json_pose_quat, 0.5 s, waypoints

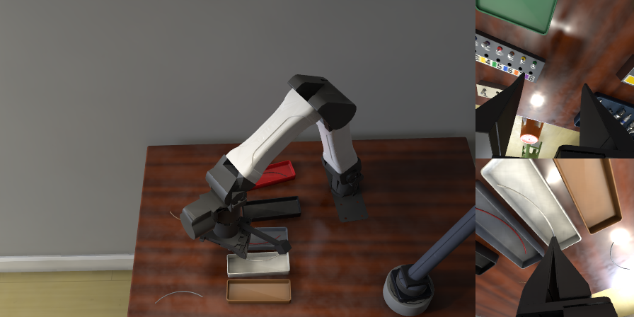R 337 -129 52, 9 3 -100, 47 88 6, 0. L 400 291 129, 3 -3 -100, -2 100 -3, 75. Camera 386 496 1235, -5 -60 -80, -99 15 -5
{"right": {"position": [0.337, -0.129, 0.052], "rotation": [0.040, 0.243, 0.969, 0.023], "gripper": 0.000}, "left": {"position": [0.400, 0.291, 0.129], "rotation": [0.014, -0.012, 1.000, -0.015], "gripper": 0.075}}

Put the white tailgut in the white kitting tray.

{"right": {"position": [0.338, -0.123, 0.040], "rotation": [0.026, 0.239, 0.971, 0.012]}}
